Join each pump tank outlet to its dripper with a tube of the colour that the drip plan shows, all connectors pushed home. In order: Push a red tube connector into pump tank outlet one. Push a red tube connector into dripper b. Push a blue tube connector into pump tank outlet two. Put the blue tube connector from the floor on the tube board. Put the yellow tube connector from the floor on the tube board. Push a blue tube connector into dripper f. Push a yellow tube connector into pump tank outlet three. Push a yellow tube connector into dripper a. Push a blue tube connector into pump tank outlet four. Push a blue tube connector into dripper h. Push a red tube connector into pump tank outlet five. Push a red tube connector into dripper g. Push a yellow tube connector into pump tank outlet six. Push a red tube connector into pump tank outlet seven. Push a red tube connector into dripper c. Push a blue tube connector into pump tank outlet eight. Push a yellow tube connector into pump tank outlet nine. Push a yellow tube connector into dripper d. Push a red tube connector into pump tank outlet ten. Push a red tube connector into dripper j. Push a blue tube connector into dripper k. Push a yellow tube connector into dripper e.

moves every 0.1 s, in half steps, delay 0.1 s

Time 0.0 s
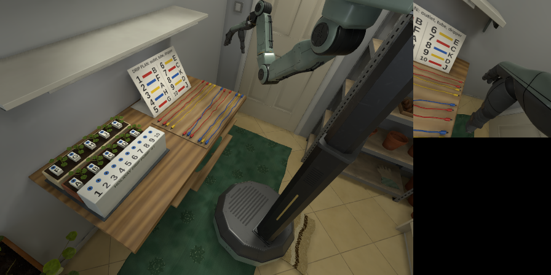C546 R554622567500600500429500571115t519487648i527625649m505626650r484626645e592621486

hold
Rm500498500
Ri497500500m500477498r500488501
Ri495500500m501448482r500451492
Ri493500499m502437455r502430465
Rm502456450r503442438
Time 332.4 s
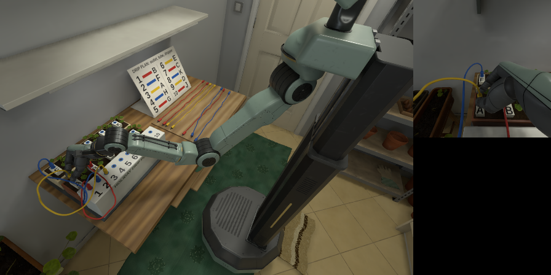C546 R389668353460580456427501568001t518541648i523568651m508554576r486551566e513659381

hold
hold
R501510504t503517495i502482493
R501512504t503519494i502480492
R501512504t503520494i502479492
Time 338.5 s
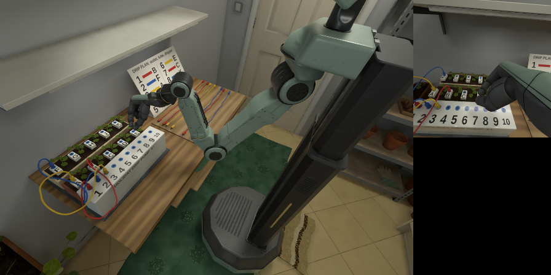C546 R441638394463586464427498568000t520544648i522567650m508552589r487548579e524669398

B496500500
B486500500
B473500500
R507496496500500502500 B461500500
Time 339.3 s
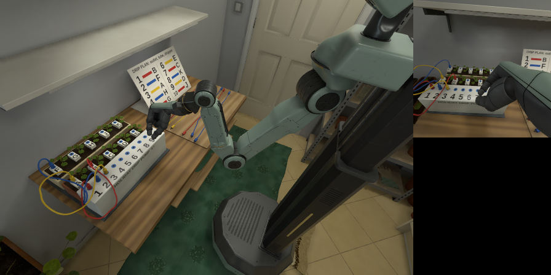C546 R465638381463585464427497568000t520545648i522567650m508552589r487548579e548669385

R495502503r500500501 B478500500
hold
hold
hold
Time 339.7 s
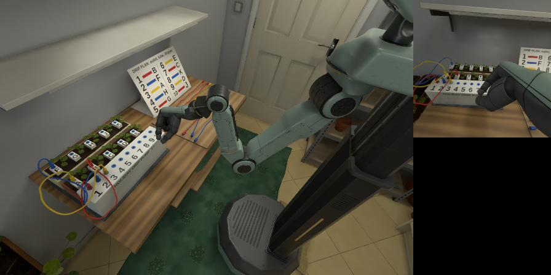C546 R469638379463585464427497568000t520544648i522567650m508552589r487548580e553669383

hold
hold
hold
hold
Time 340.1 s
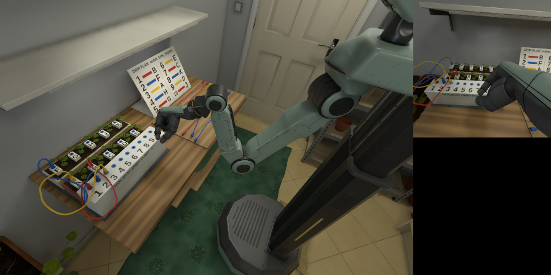C546 R469638379463585464427497568000t520544648i522567650m508552589r487548580e552669383

R502502508
R517506543
R533512581500498502500
R541514600
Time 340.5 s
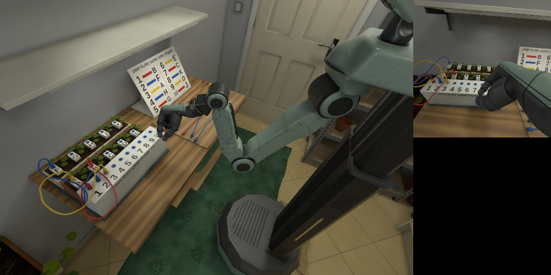C546 R473639388463585464426497568000t520544648i522567650m508552589r487548580e556671388

R542516602500498500500
R539516598502498498500
R539516596
R539516598500498498500
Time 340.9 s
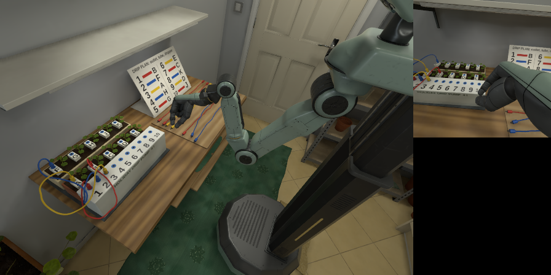C546 R482643410464586463425497567000t520544648i522567650m508552589r487548580e564674400

R541516600499496496500
R539516600499496496500
R539516600
R539516598500498498500
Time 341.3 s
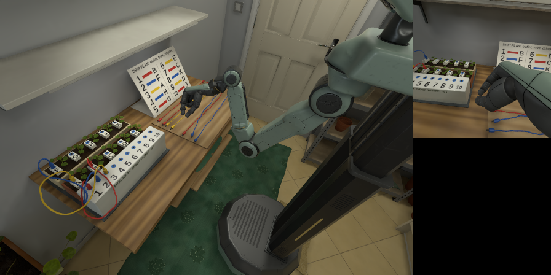C546 R491646433467586461423499564000t520544648i522567650m508552589r487548580e570674412

R539514598502498498500
R539516598504498497500
R539516598505498497500
R539516596507498496500
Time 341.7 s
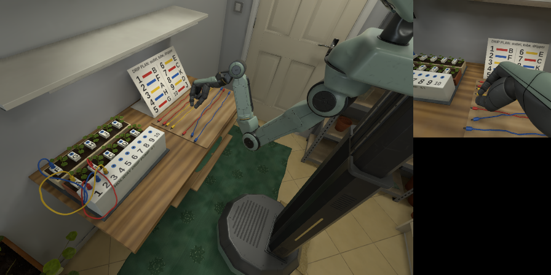C546 R500650454469587462422499563000t520544648i522567650m508552589r487548580e576672422

R539518596509498494500
R537518597513498493500
R537518597517498492500
R536520595518498490500
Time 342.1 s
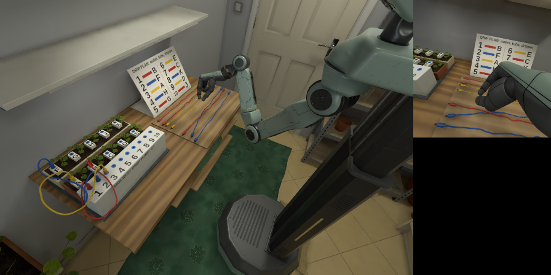C546 R509654476474592469421498561000t520544648i522567650m508552589r487548580e579669431

R534520593520500488500
R534520593524500487500
R534520593528498486500
R534522593531498483500
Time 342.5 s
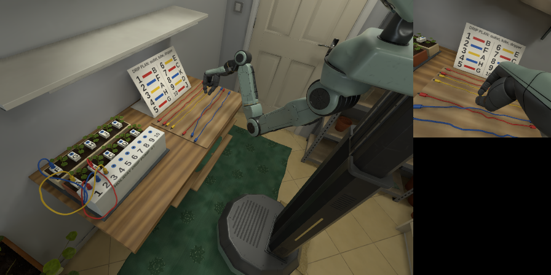C546 R518659498484597485419496559000t520544648i522567650m508552589r487548580e581665438

R532524591533498483500
R531524588533498483500
R531524588535498482500
R531524588535498482500
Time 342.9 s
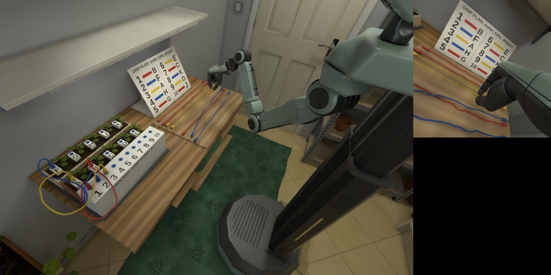C546 R526665520497600508417493556000t520544648i522567650m508552589r487548580e582663441

R531524588535498482500
R531526588535498482500
R531526588535496482500
R529526588537496482500
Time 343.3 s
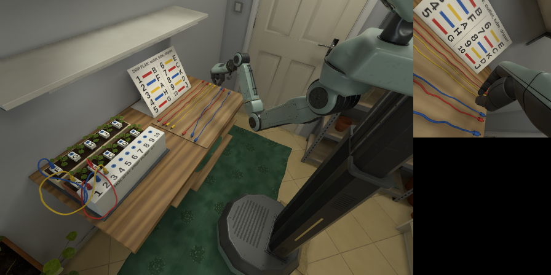C546 R534670540510594532415491551000t520544648i522567650m508552589r487548580e583663443

R529526588537498482500
R530528586535498482500
R527526580534498485500
R517514550523498491500
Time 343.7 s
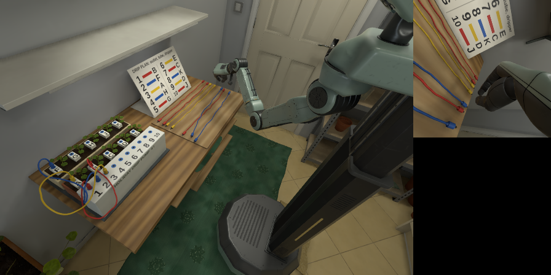C546 R541676561521581555412490547000t520544648i522567650m508552589r487548580e585662444

hold
hold
hold
hold
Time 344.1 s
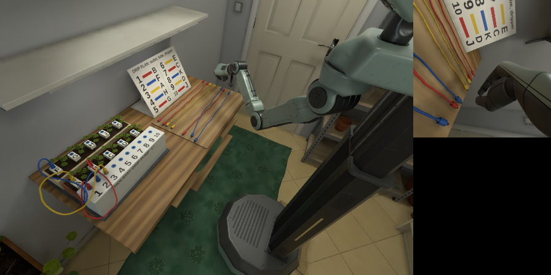C546 R542676563521579558412490547000t520544648i522567650m508552589r487548580e585663444

hold
R498536500500498500500
R498568500500496500500
R500580500500496500500
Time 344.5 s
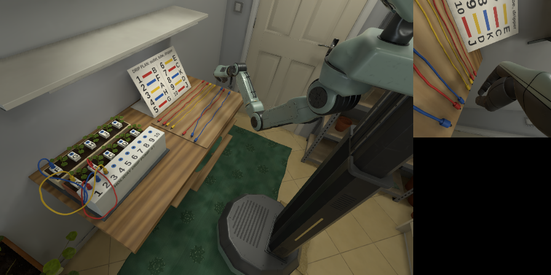C546 R541684563521579558411490545000t520544648i522567650m508552589r487548580e586664442

R500574500500496500500
R500558500
R502538502
R507520513
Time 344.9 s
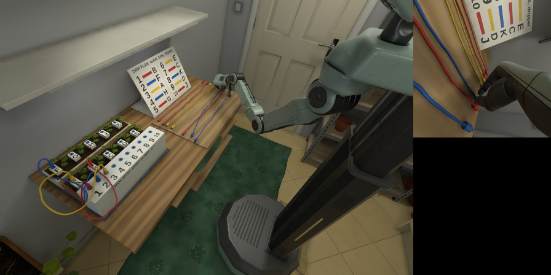C546 R542696563520579559411490544000t520545648i522567650m508552589r487548580e587666440

R514506528496502503500
R520500537495502503500
R521500541495502503500
R521498541495502503500
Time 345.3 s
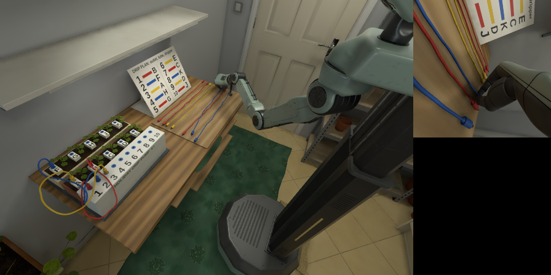C546 R545697571519581556412490545000t519545648i522567650m508552589r487548580e588661447

R521500541495502503500
R520502539
R519504533t501497501i500503500
R510500518500500500500t500494500i499506500
